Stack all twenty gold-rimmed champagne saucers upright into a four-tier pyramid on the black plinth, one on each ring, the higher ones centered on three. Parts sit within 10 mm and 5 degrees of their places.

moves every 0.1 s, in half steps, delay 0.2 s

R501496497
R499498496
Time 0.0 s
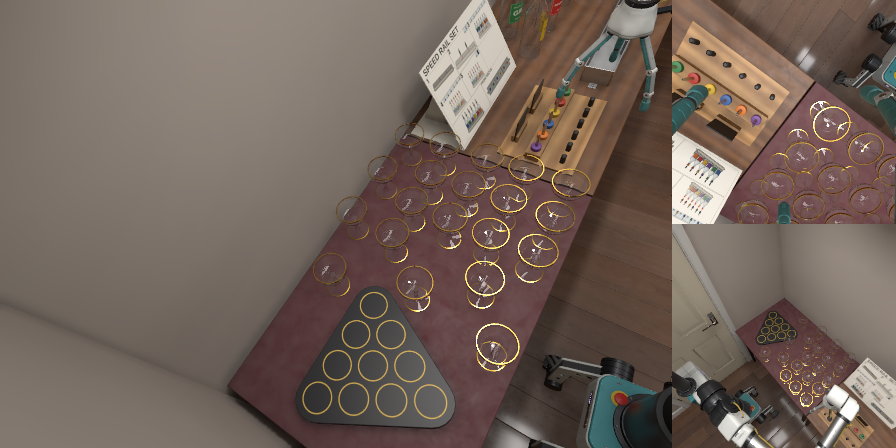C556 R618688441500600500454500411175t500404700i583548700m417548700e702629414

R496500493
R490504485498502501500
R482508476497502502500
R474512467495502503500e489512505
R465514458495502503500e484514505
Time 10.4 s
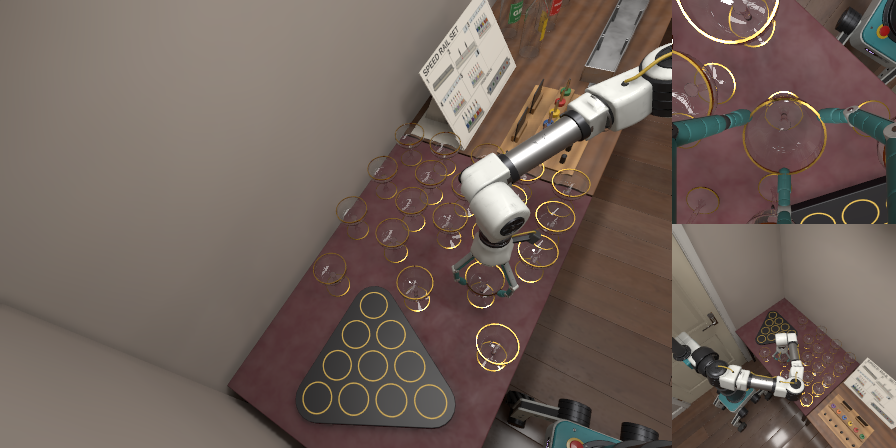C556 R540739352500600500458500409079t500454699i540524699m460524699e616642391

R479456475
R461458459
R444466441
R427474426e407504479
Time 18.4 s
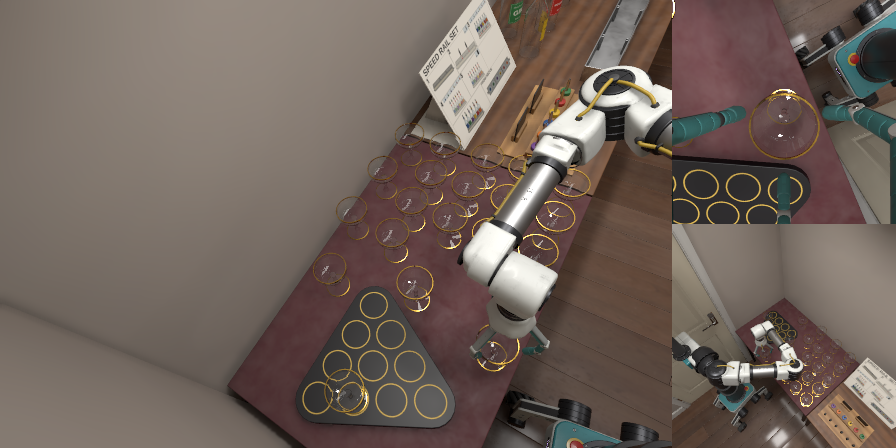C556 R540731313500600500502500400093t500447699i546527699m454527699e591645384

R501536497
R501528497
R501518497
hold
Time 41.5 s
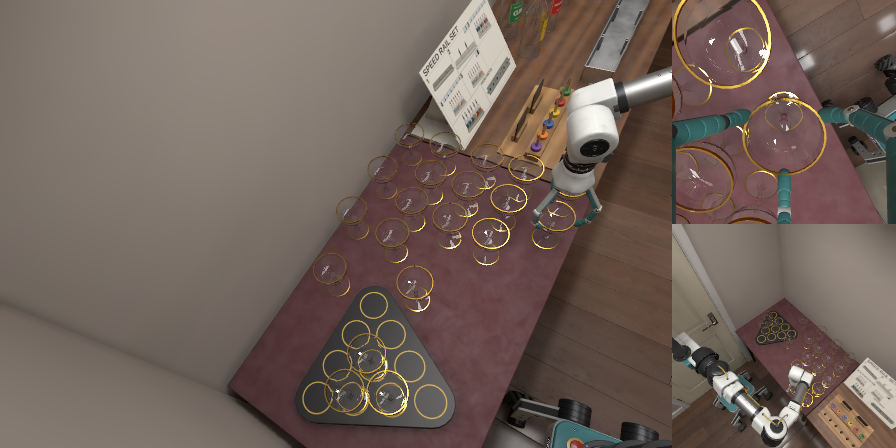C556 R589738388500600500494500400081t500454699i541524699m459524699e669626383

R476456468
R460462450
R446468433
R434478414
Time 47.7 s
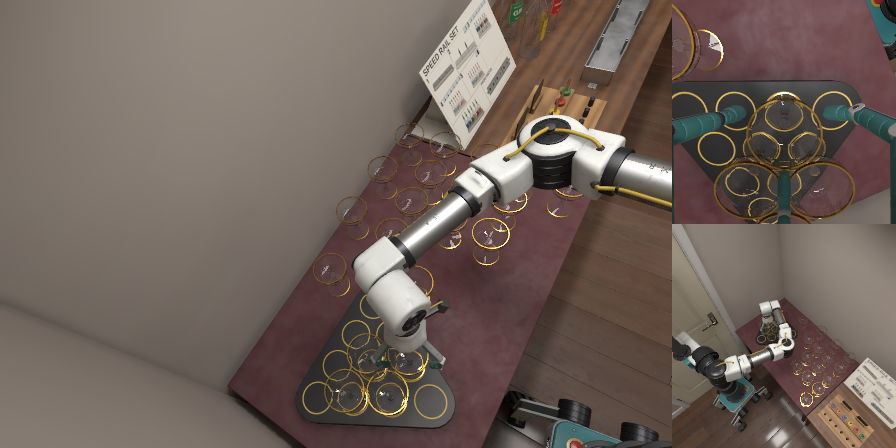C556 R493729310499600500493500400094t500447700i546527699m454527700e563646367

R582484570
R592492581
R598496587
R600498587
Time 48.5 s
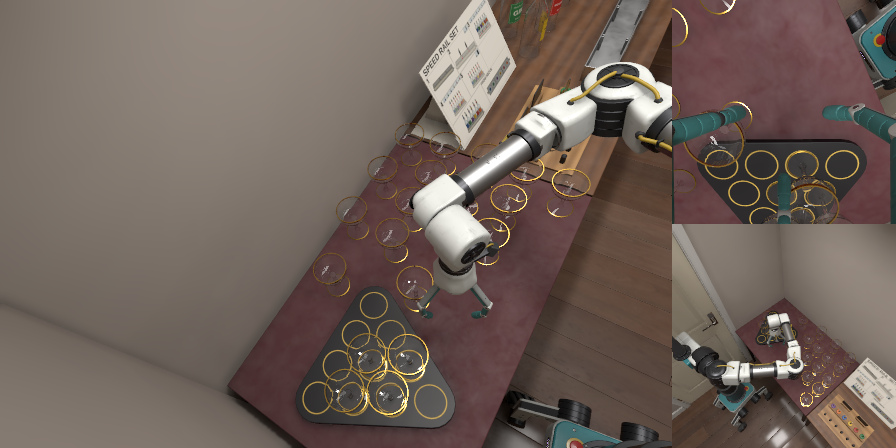C556 R522725337499600500493500400094t500447700i546527699m454527700e598642388

R600496587
R600498587
R600498587
R602498589
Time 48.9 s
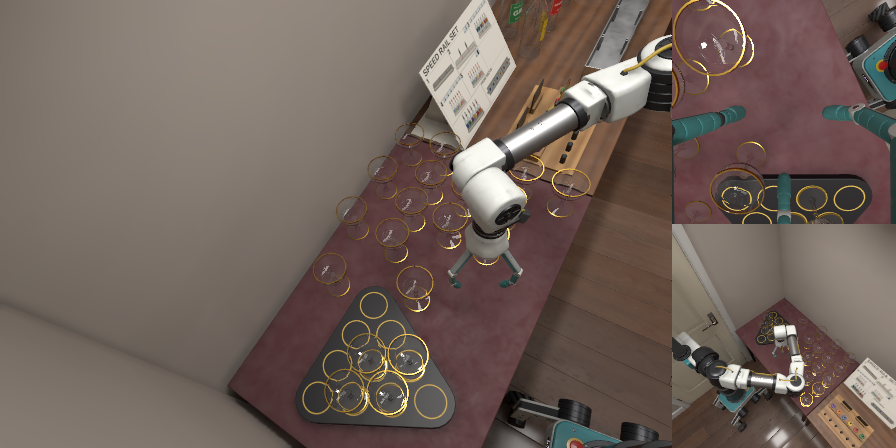C556 R538725351500600500493500400094t500447700i546527699m454527700e616638392

R602498589
R600498587
R599498588
R599498588
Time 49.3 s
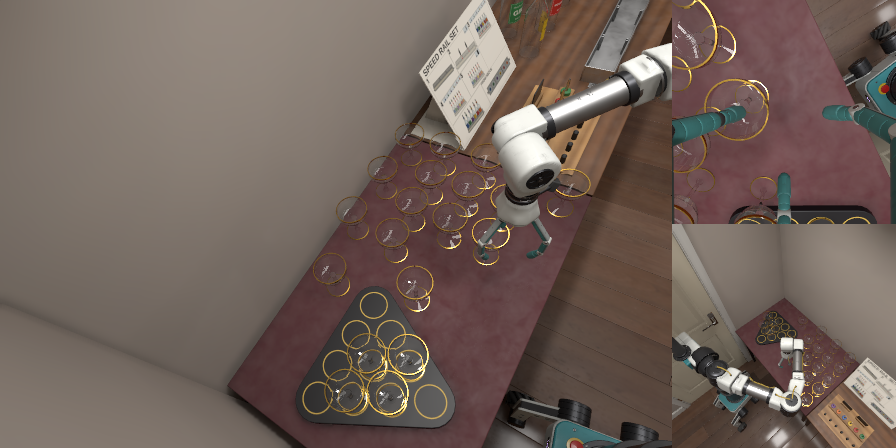C556 R558725369500600500493500400094t500447700i546527699m454527700e644633391

R599502588
R600506587
R599512588
R599514588
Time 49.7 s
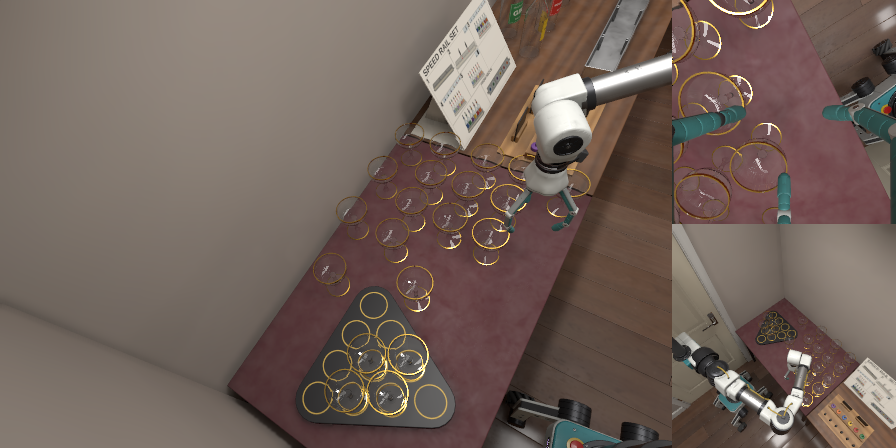C556 R575725385500600500493500400094t500447700i546527699m454527700e663628386

R598516587e563480468
R593516580e557490470
R579516570e540490476
R566512557e531494482
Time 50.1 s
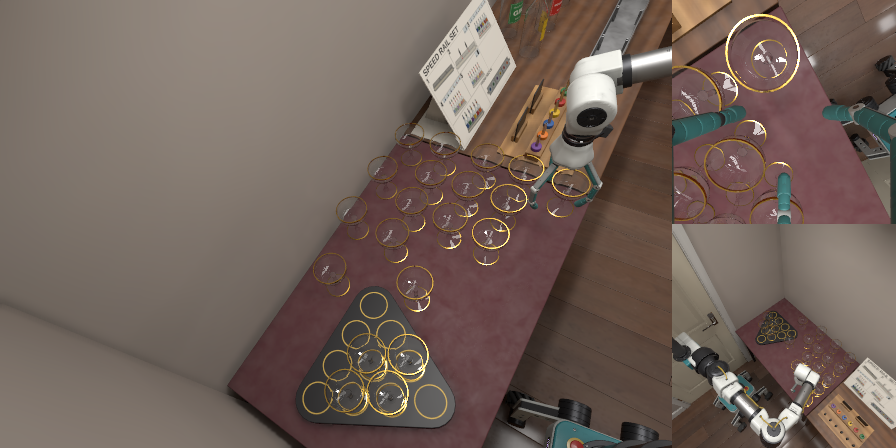C556 R590728399500600499493499400094t500447700i546527699m454527700e672624381

R548508540
R531504525
R518502512
hold
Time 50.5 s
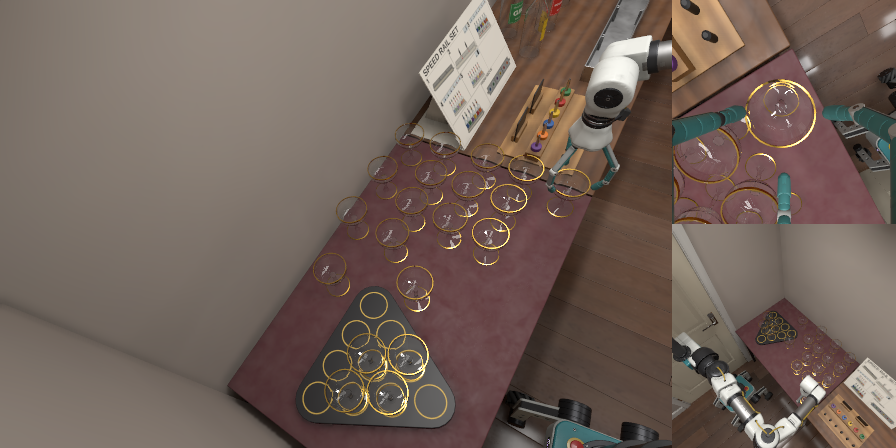C556 R603731411500600500493500400094t500447700i546527699m454527700e679623377

hold
hold
R499510496t500497500i502501500m498501500
R498524497
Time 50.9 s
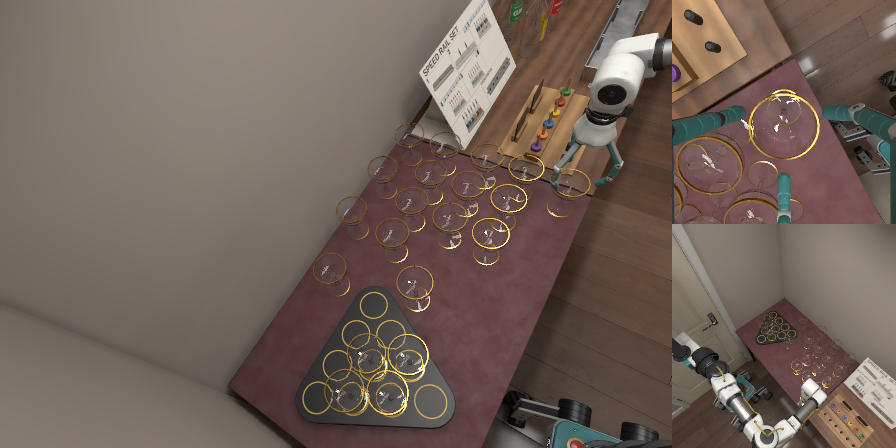C556 R605731412500600500493500400094t500447700i546527699m454527700e679623377

R501534497m498501500
R499534498
R501526497
R499518496
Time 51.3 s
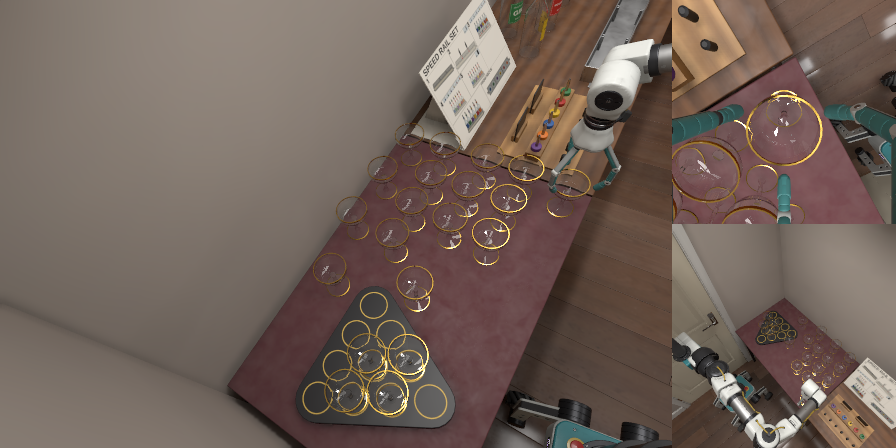C556 R605737412500600500493500400098t500444700i548528699m452528700e677624378

hold
hold
hold
Rt500502500i498498500m502498500
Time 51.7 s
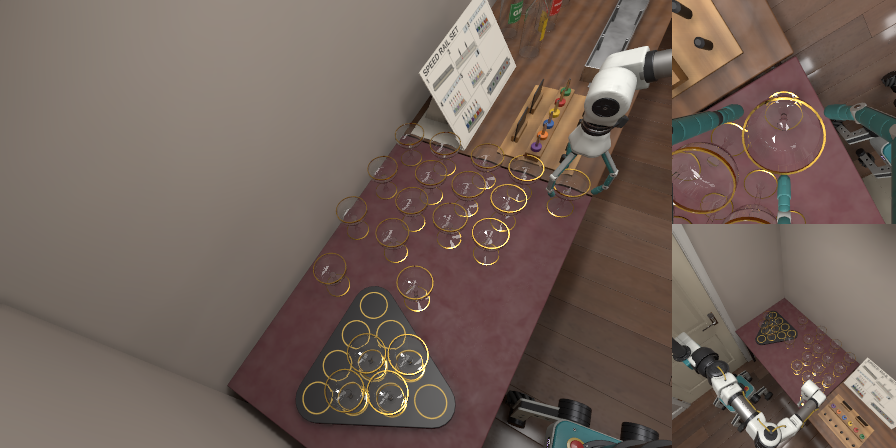C556 R604739412500600500493500400098t500444700i548528699m452528700e676624379

Rt500508500i493496500m507496500
Rt500512500i490494500m510494500
Rt500501500i499499500m501499500
Rt500504499i493496499m507496499
Rt500511498i484491498m516491498
R501496497t500517497i477487496m523487496
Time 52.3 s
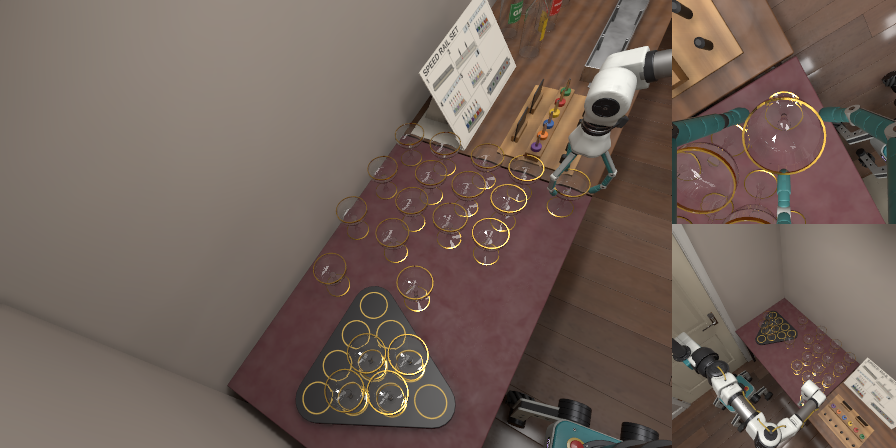C556 R604739412500600500493500400085t500451700i543525700m457524700e676624379

R501492497t500516498
R501484497
R499472496
R496462491
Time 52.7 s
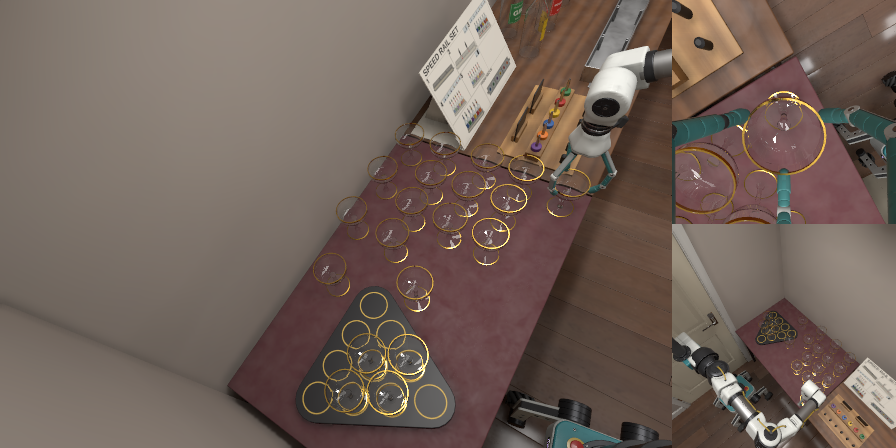C556 R604739412500600500493500400082t500453699i541524699m459524699e677624379

R487454477
R477450462
R463452440
R451458422
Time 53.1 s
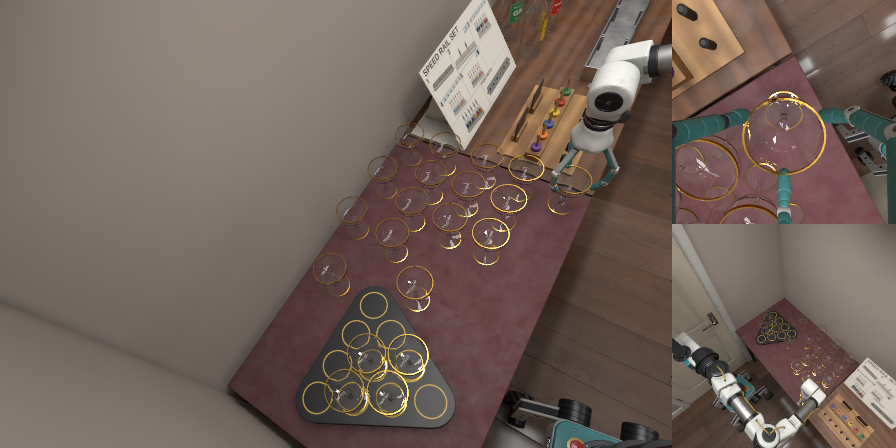C556 R603733410500600500493500400082t500453699i541524699m459524699e678623378

R440466405
R432470394
R428474387500498500500
R426474384
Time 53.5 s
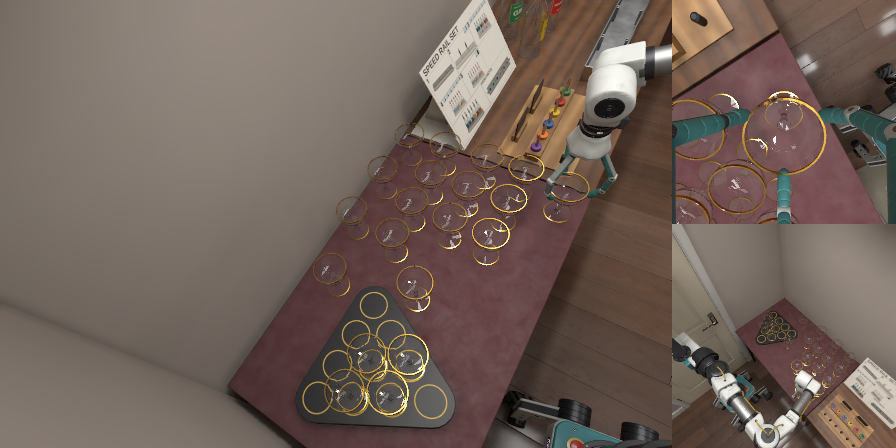C556 R594726397500600500493500400082t500453699i541524699m459524699e675623379

R425476382
R425474382
R427476383
R427474383
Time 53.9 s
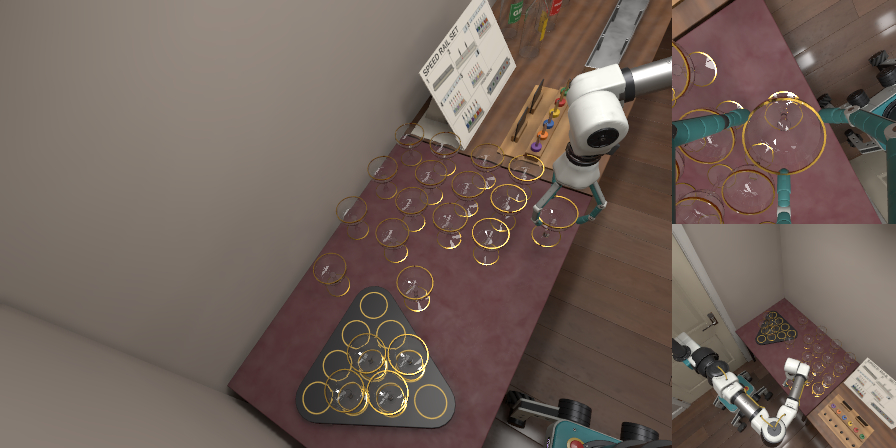C556 R581723377500600501494501400082t500453699i541524699m459524699e664627385

R427474383
R426474384498500501500e385524525
R426474384
R427474385
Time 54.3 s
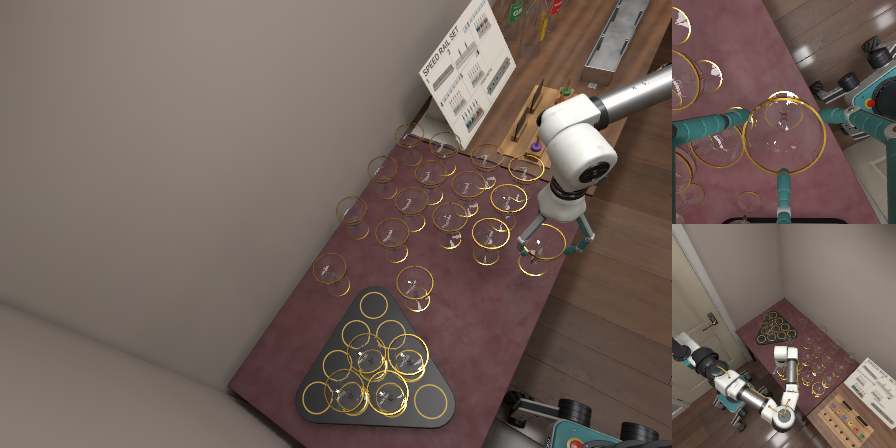C556 R570719360500600501494501400082t500453699i541524699m459524699e651631389

R427476383
R427476383
R426476384e352518482
R427478385i479486496m522489496e352510471
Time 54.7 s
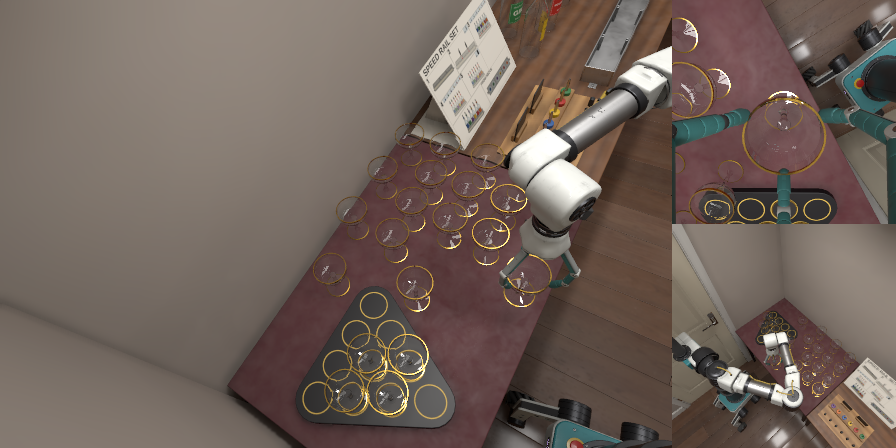C556 R557715340500600500494500400082t500453699i541524699m459524699e627635392

R423484390
R419494395
R413506401
R409520409
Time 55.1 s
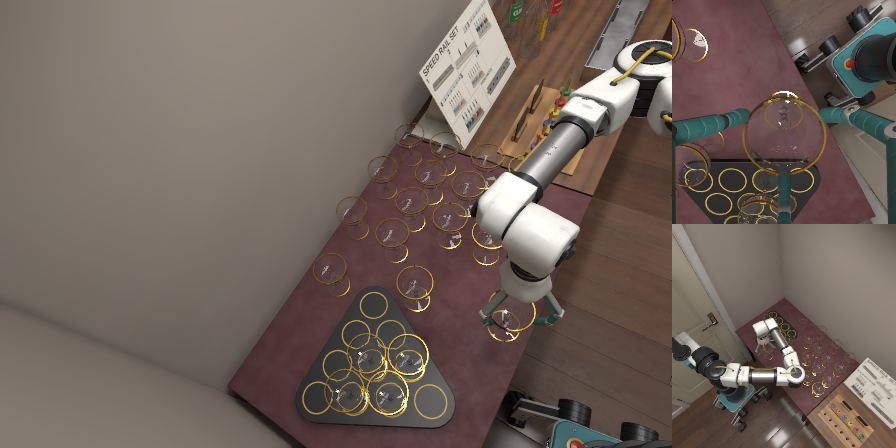C556 R541712318500600500494500400082t500453699i541524699m459524699e592639386

R405532417
R400542425
R399546427e413524430
R403546432
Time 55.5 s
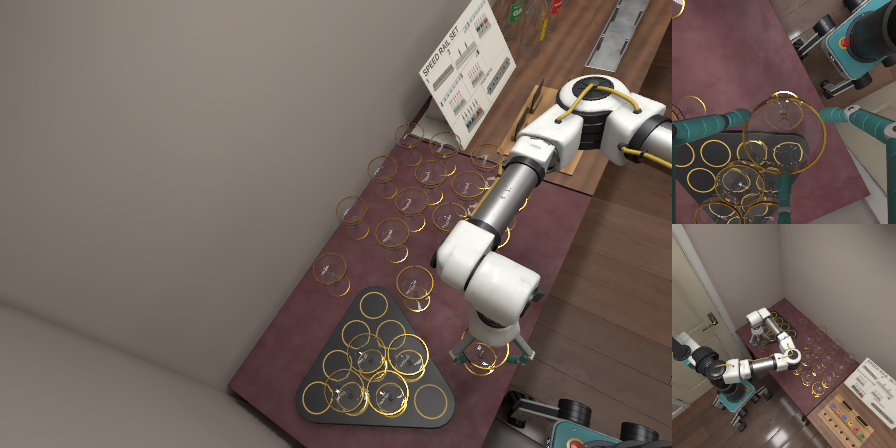C556 R525716302501600500494500400082t500453699i542524699m459524699e572644374

R415540441499498503500
R432532451
R451522463i478488496m521488496
R469514475
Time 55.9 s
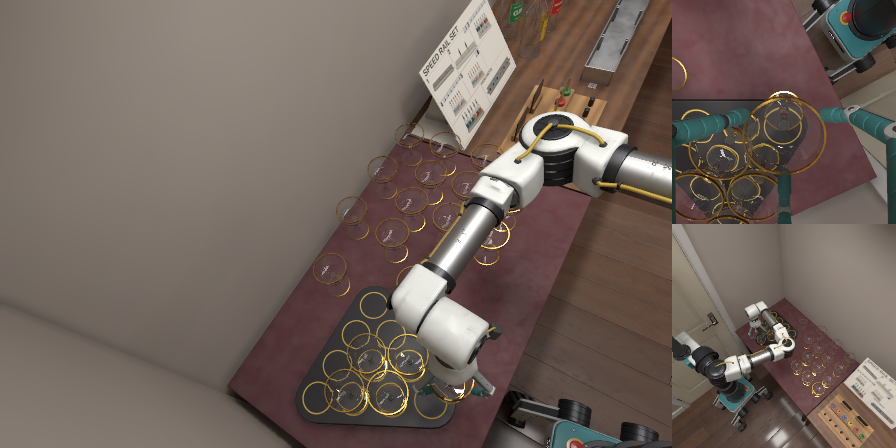C556 R508724291501600500494500400082t500453699i542524699m459524699e559647362

R484506487
hold
hold
hold
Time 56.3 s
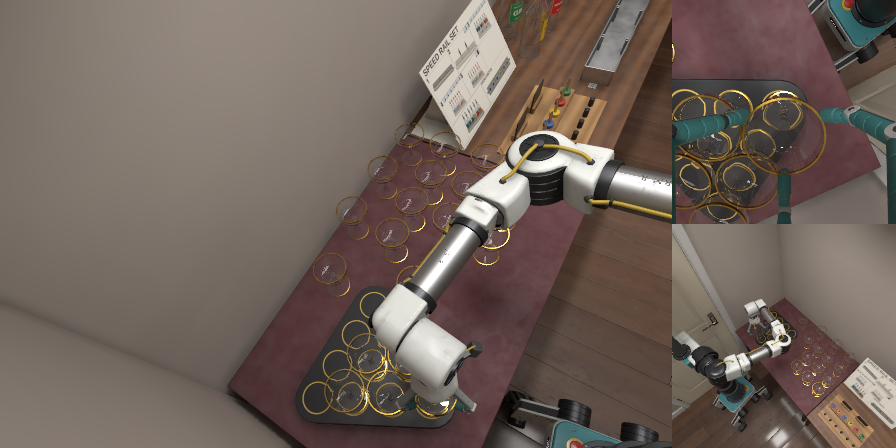C556 R503727288500600500494500400082t500453699i541524699m459524699e556649358

R499508498
R497518499
R498528501
R498530501
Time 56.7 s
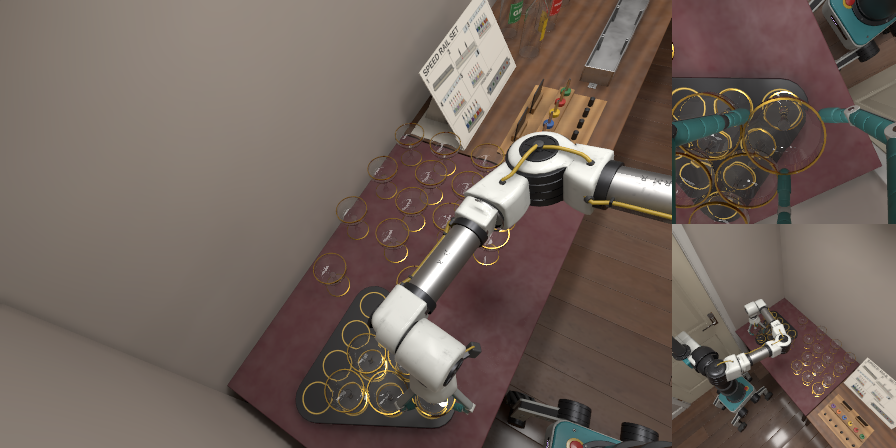C556 R502729288500600500494500400082t500453699i541524699m459524699e556649358

R500526500
R502520499
R501510497
R501506497
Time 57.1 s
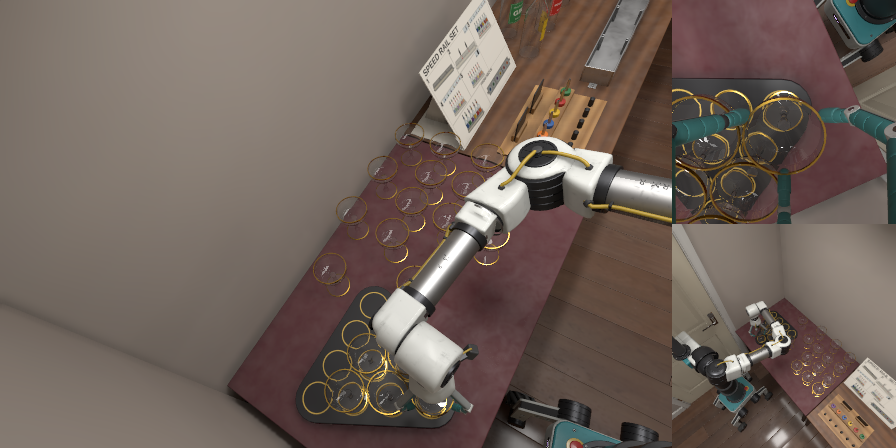C556 R502734288500600500494500400082t500453699i541524699m459524699e557652358

hold
hold
hold
R501498497502500499500t500507500i489494499m511494499
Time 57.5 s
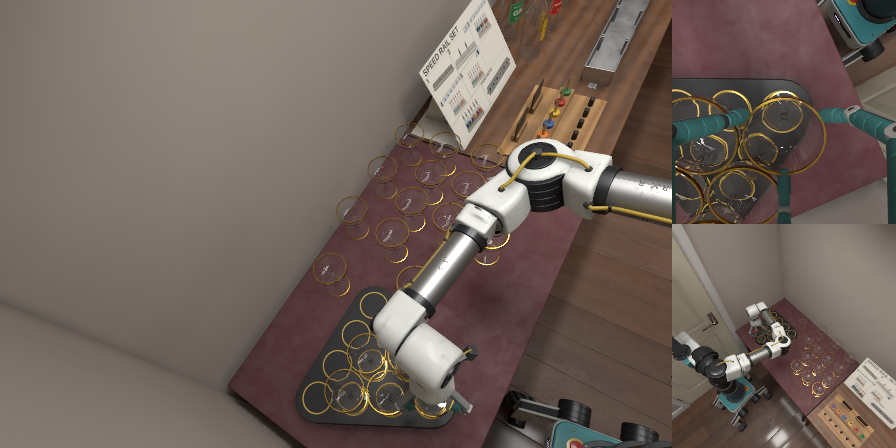C556 R502735288500600500494500400082t500453699i541524699m459524699e557652358

Rt500499500i500500501m500500501
Ri501500500m499501500
Rt500499500i501501500m499501500
Rt500499500i501501500m499501500
Rt500498500i502501500m498501500
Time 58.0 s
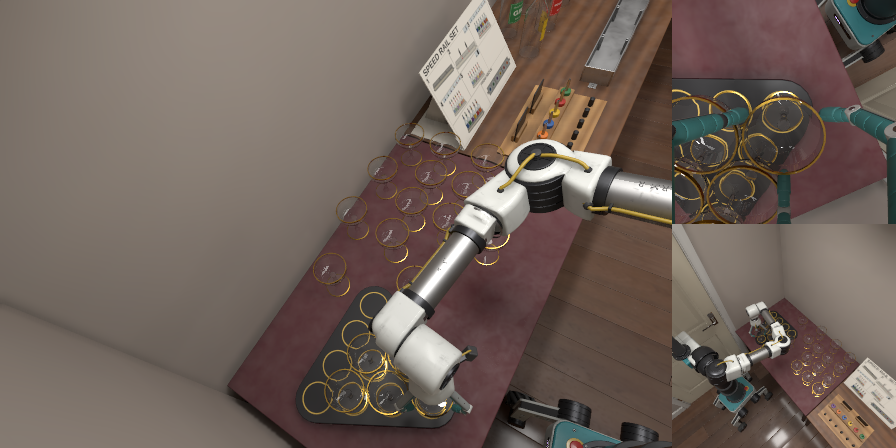C556 R502735288500600500494500400086t500451699i543525700m457525700e556652357

Rt500496500i503502500m497502500
hold
hold
hold
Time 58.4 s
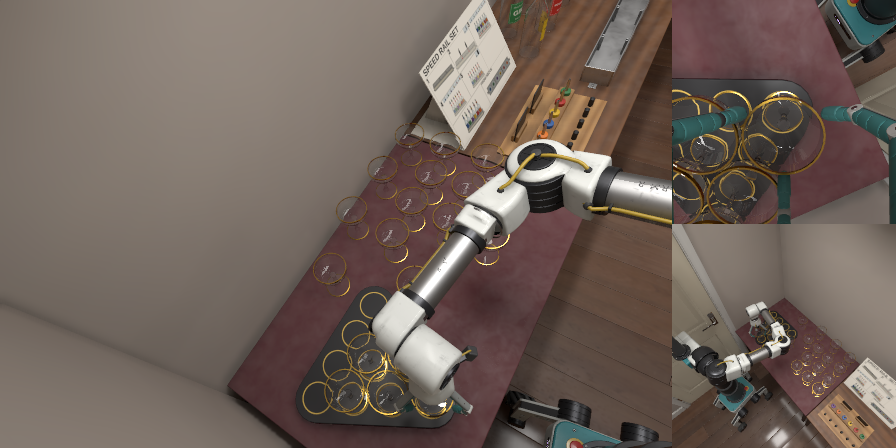C556 R502735288500600500494500400093t500446699i546527700m454527700e556652357

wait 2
R501492497
R502486499
R503474501
R506464506
R513458520
R524460537
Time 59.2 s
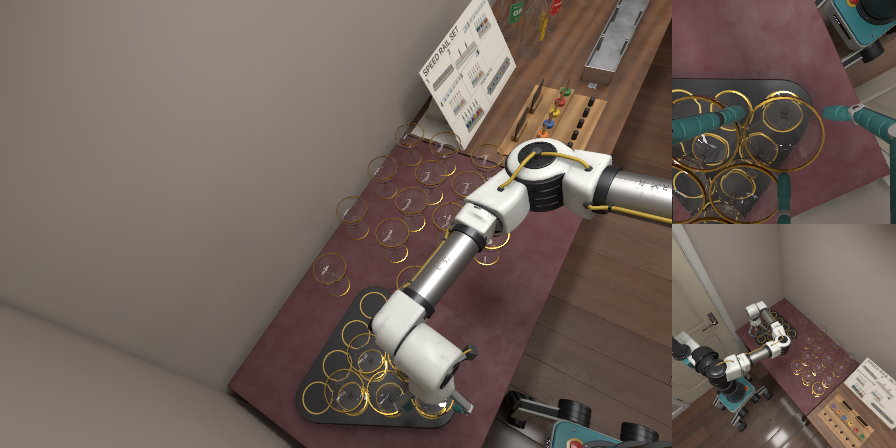C556 R502733288500600500494500400093t500446699i546527700m454527700e556651358

R538468561
R548474581
R559484600
R565492610
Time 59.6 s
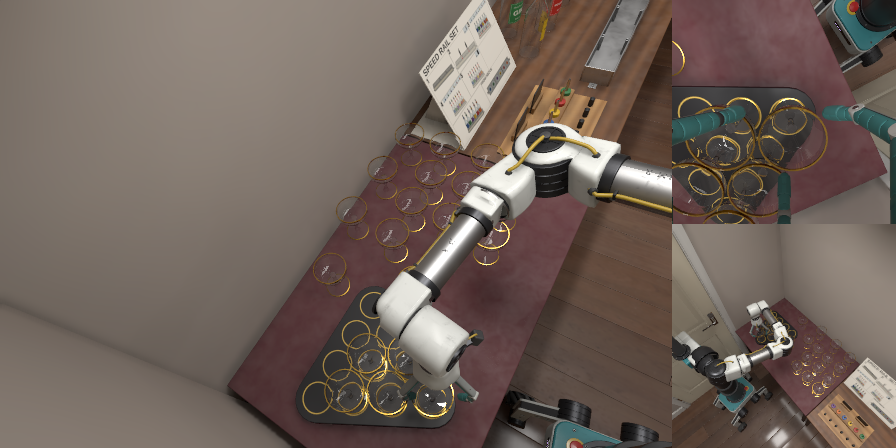C556 R506726296500600500494500400094t500446699i546527700m454527700e564647367

R570496617e612482579
R571498619e618478573
R569498620
R571498619
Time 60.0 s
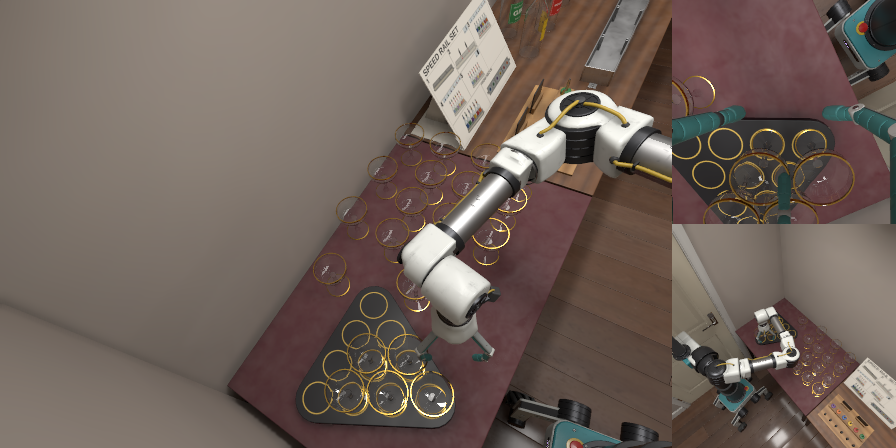C556 R517725316500600500494500400094t500446699i546527700m454527700e583644381

R571498619
R571498619500502500500
R569496620
R569496620
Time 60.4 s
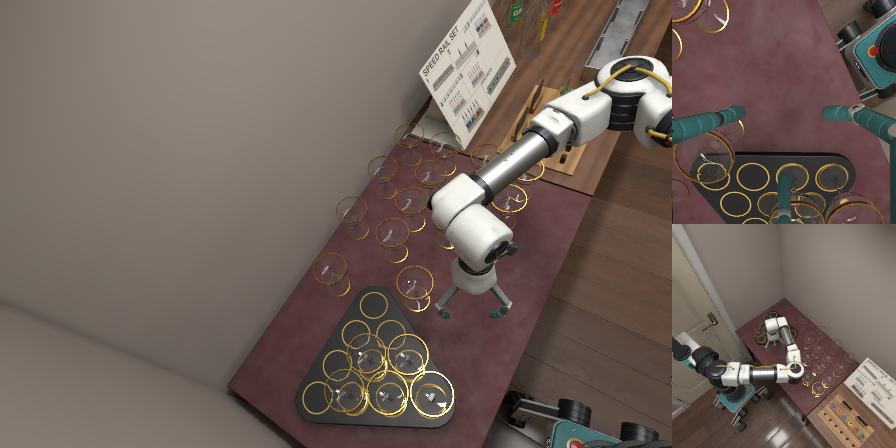C556 R530725338500600500494500400094t500446699i546527700m454527700e605641389

R569498620
R571498619e613470507
R571498619
R569496620
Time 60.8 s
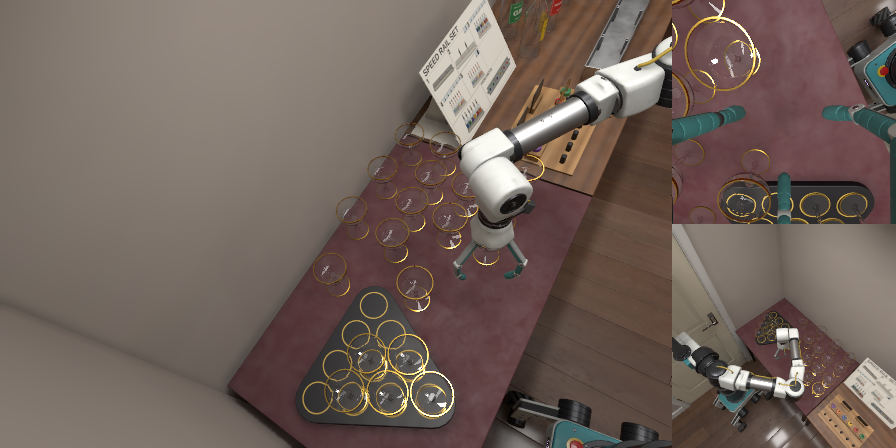C556 R540725356499600500494499400094t500446699i546527700m454527700e621639392

R569498620
R569500620502502499500
R571504619
R571506619
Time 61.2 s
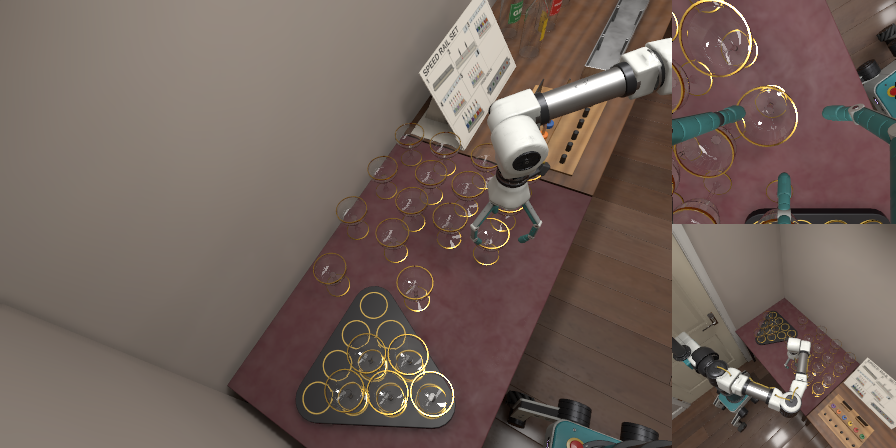C556 R554725381500600499494499400094t500446699i546527700m454527700e642633391

R569510620
R570514617
R567516616
R565516610
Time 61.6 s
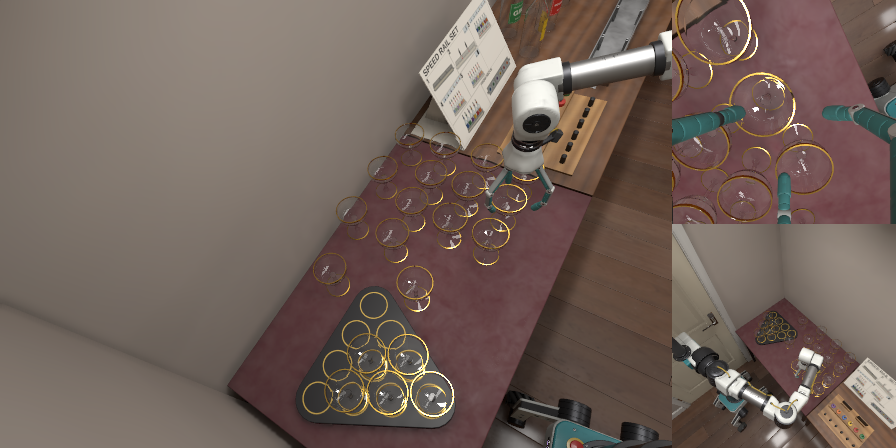C556 R565726399500600500493500400094t500446699i546527700m454527700e651631390

R558514599
R548512581
R536508558
R523504538
